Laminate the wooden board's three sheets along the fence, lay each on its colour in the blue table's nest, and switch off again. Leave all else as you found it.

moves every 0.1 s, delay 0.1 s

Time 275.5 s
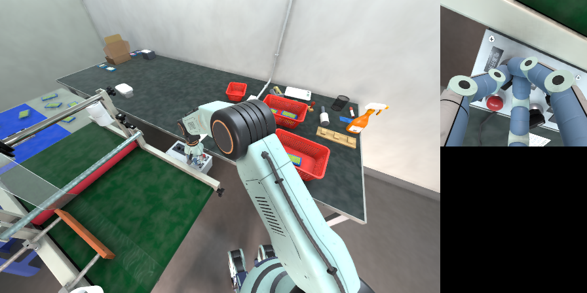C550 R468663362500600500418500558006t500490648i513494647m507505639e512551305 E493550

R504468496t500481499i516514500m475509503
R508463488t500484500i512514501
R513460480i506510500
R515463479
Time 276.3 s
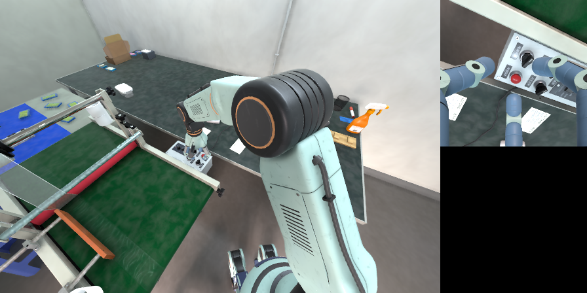C550 R475637353499600501418499557044t500470647i526515646m474515646e521531292 E493550

hold
hold
hold
hold
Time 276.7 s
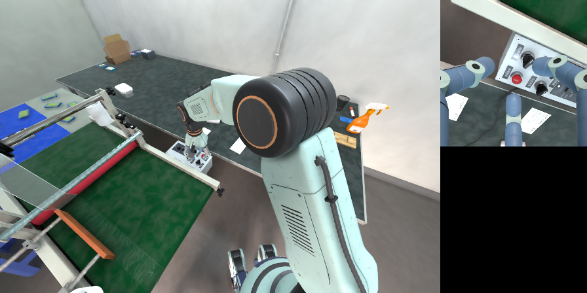C550 R476637352500600500418500557044t500470647i526515646m474515646e521531292 E493550

hold
hold
hold
hold
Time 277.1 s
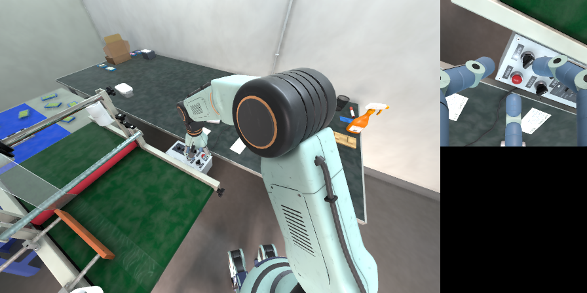C550 R475637352500600500418500557044t500470647i526515646m474515646e521531292 E493550

hold
hold
hold
hold
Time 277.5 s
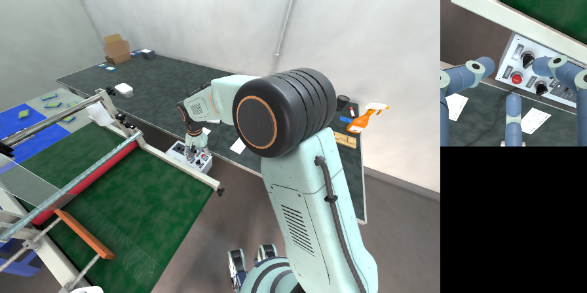C550 R475637352500600500418500557044t500470647i526515646m474515646e521531292 E493550

done
